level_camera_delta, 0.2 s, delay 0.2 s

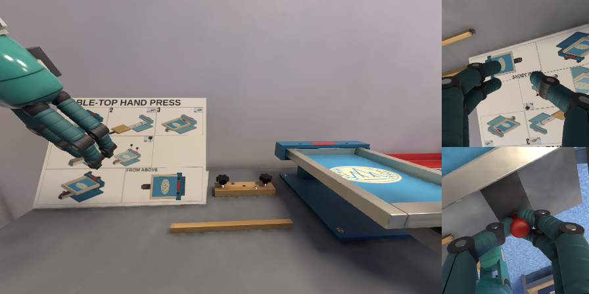R 313 133 95, 11 99 -2, 94 -11 -32, 2, tips 0 -9 144, 12 10 146, -12 9 145. L -210 75 219, 9 88 46, -95 -7 31, 34, tips 0 26 145, 12 -25 146, -12 -25 146. Base. Camera 1071, 0 29 96, 100 0 0

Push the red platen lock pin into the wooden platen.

R499505501500500500498t500524487i500477488m500480490 L500500500500500500501t500499500i500500500m500500500 B500500500
